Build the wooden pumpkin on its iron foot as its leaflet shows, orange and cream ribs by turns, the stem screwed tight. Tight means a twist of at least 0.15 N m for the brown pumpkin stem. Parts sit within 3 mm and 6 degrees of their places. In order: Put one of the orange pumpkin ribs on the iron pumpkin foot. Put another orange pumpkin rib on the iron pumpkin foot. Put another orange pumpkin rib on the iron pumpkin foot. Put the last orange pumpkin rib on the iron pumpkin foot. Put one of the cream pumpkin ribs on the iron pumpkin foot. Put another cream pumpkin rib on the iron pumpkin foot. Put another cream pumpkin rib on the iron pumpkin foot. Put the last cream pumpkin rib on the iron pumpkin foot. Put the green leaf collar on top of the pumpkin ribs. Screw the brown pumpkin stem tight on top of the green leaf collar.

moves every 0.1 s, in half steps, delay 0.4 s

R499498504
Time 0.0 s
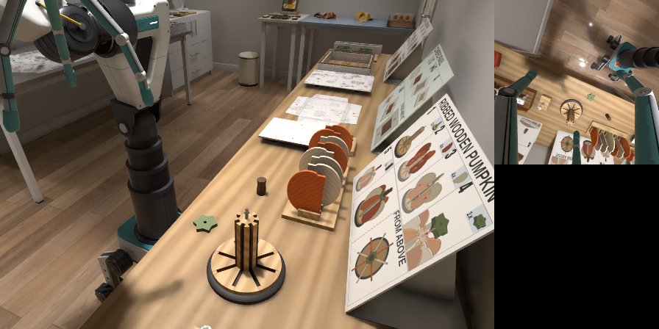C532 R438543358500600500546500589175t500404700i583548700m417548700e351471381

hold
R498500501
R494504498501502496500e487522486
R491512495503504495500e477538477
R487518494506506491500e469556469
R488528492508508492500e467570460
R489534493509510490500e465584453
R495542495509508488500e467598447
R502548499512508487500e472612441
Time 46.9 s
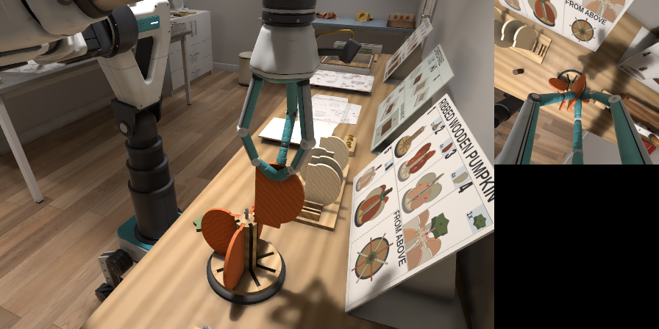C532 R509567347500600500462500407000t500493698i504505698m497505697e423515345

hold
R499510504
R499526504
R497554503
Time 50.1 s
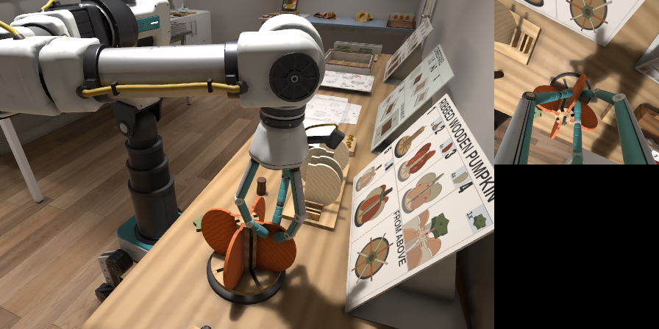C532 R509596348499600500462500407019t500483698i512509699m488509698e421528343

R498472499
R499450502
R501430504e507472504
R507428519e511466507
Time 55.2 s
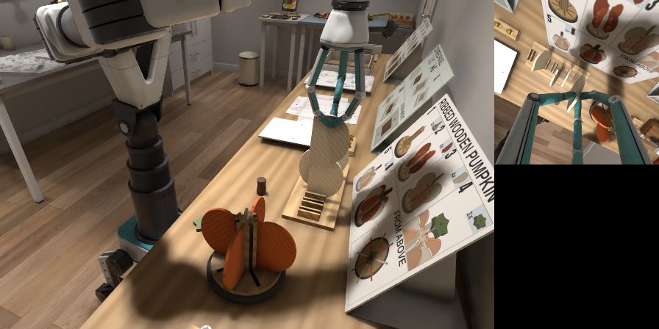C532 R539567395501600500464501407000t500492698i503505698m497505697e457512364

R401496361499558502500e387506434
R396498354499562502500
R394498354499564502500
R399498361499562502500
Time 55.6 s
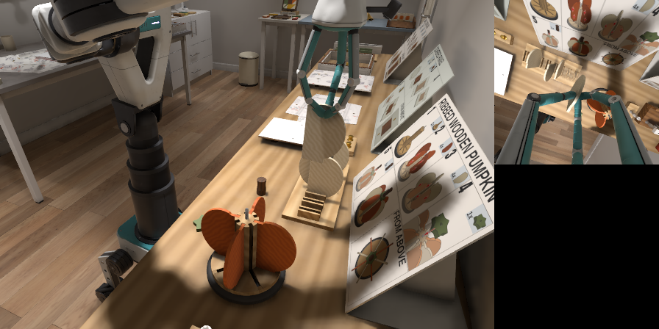C532 R532558384501600500449500414000t500492698i503505698m497505697e451509360

R408498372498556499500
R426502397498544501500
R447508428498532501500
R470516459499520502500
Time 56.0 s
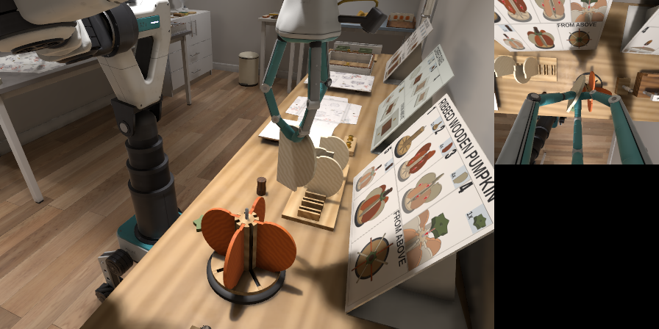C532 R515558360500600500423500437000t500492698i503505698m497505697e432510350

R486522482
R495522497
R498518501498500499500
R499510504
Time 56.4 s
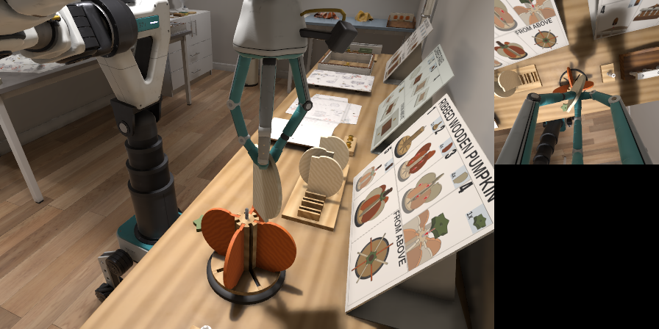C532 R504559342500600500409500458000t500492698i503505698m497505697e419512345

R499504504
R499500504
hold
hold
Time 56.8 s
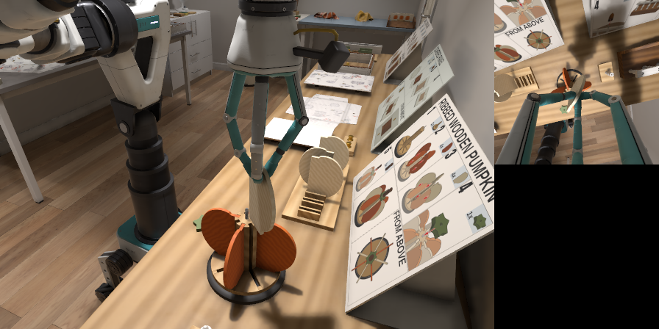C532 R503563341500600500408500460000t500492698i503505698m497505697e417514344

R499498504
R499500504499500502500
R499504504
R499508504
R499512502
R499514502
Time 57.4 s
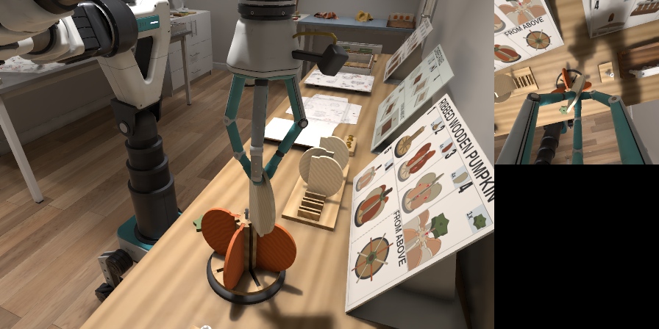C532 R503564341500600500408500460000t500492698i503505698m497505697e417515344

R499512502
R499510504
R499506504
hold
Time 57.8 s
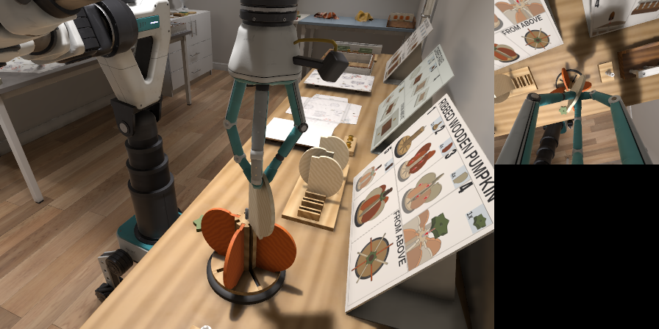C532 R503565341499600500408499460000t500492698i503505698m497505697e417515344

hold
hold
hold
R499508504
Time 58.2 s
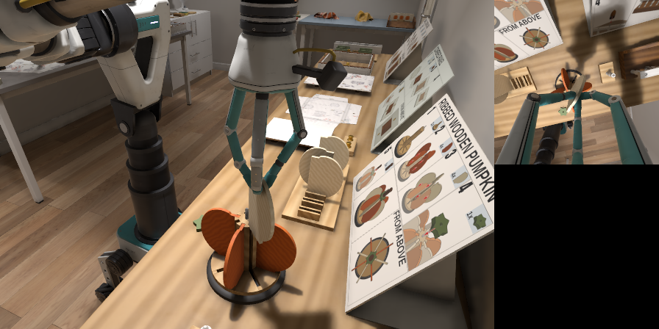C532 R503568341499600500408499460000t500492698i503505698m497505697e417516344

R499526504
R499554504
R499580504e489526493
R499596504e488532492
R499596504e489534493
R499584504502500501500
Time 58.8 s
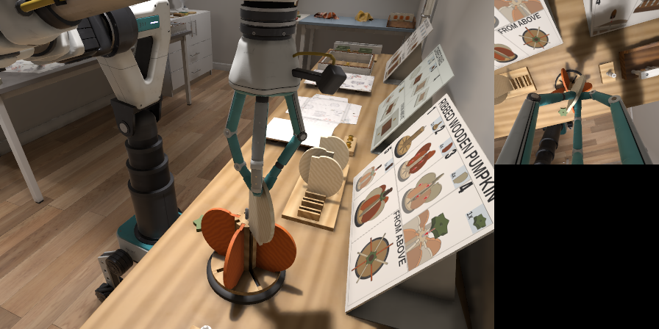C532 R503568341499600500408499460000t500492698i503505698m497505697e417517343

R499568504
R499548504
R499532504
R499520504
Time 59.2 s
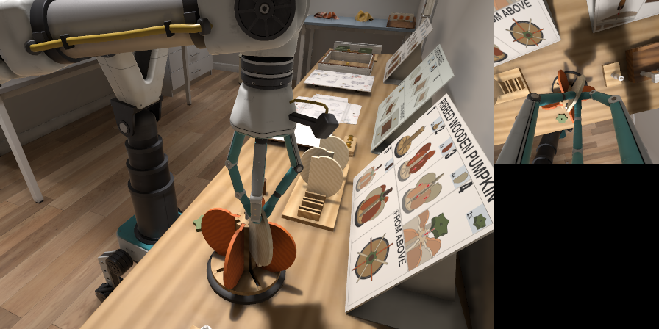C532 R503581341499600499408499460000t500492698i503505698m497505697e415521342

R499514504
R499510504
R497508503
hold
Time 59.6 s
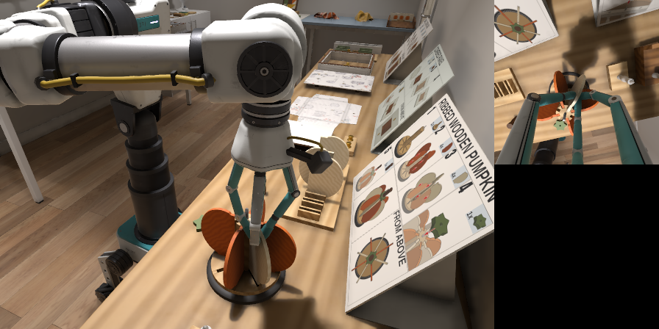C532 R503593341498600500408499460000t500493698i503505698m497505697e415525342

hold
hold
Rt500515494i482488491m518488491
Rt500500501i500500501m500500501
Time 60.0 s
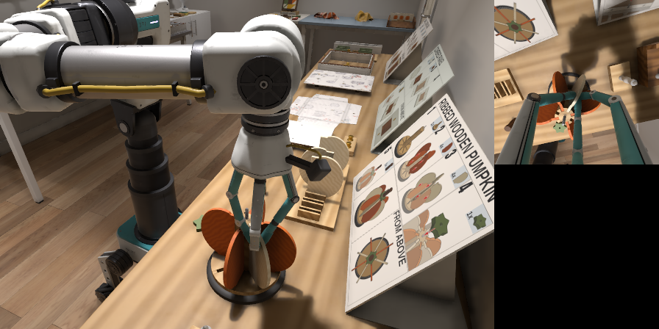C532 R503596341499600500408499460000t500492698i503505698m497505697e415526342

Rt500499500i501500500m499500500
Rt500499500i501500500m499500500
Rt500499499i501500499m499500499
R499498502t500498499i501501499m498501499
Rt500493500i507503500m492503501
Rt500492501i508503501m488504502
Rt500495502i507502501m487504503
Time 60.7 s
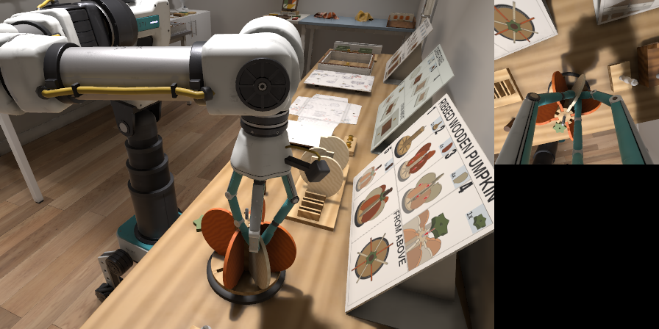C532 R503596341499600500408499460005t500490698i506506699m495506698e415526342

Rt500499501m489504502
Rm491504502
R495498503
R495488503t500497500i504501500m488507502
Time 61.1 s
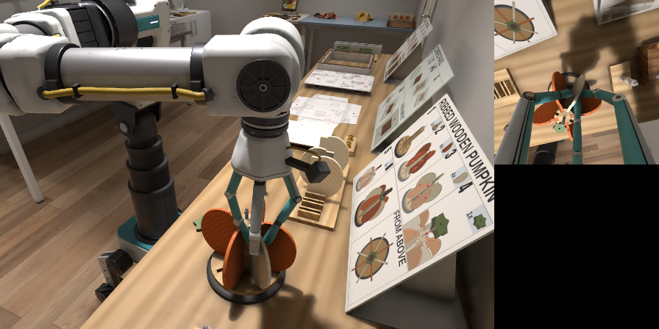C532 R503596341498600500408499460017t500483698i512509699m490507698e415526342

R495474503m487508502
R495452505
R497432505m490507502
R505426518498496499500
R521438537498488499500m504499500
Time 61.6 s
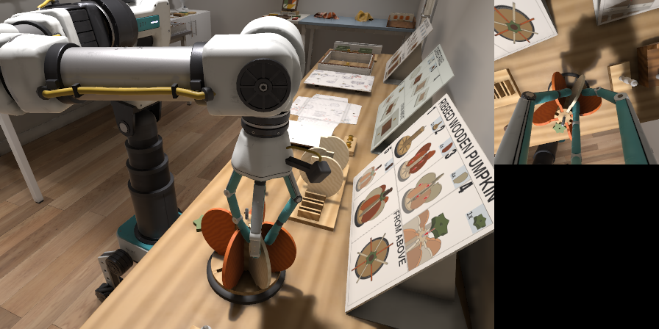C532 R503596341499600500408499460024t500481699i516510699m485507698e415526342

R542462567500476500500t500502500i498499500m506497499
R563480598500464500500m507497499
R580490625500456500500t500503500i497499500m506497499e588488526
R591496645500450500500m505497500e603490534
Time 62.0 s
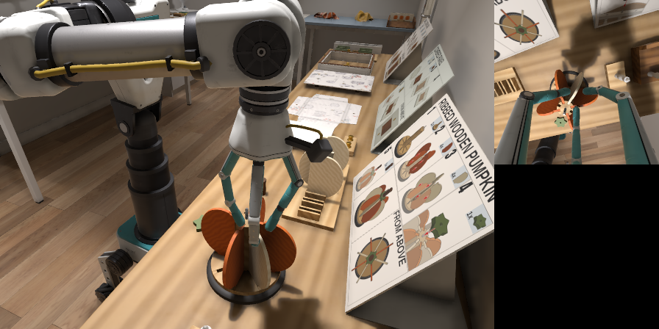C532 R503587341499600500408499460037t500479699i519511699m472515701e415523342

R597496655501446498500m504497500e611490542
R599498657501444498500t500504499i495497499m505497499e615494552
R599496657502444499500t500500501i500499500m502499500e614496560
R597496657502444499500t500499500i501500500e614498568
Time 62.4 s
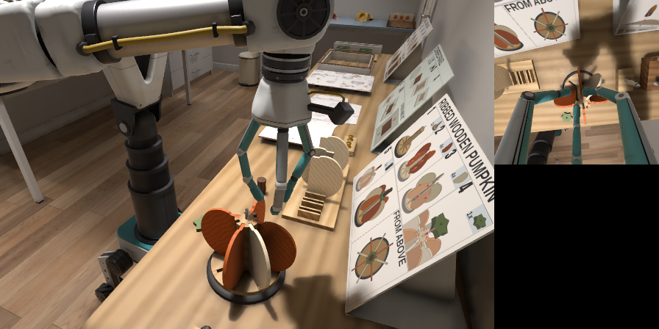C532 R511583354499600500416499445029t500481699i517510699m480512700e424521345

R588504644502448499500e607502570
R577510622501456498500
R556520592501468498500
R534528559501480498500
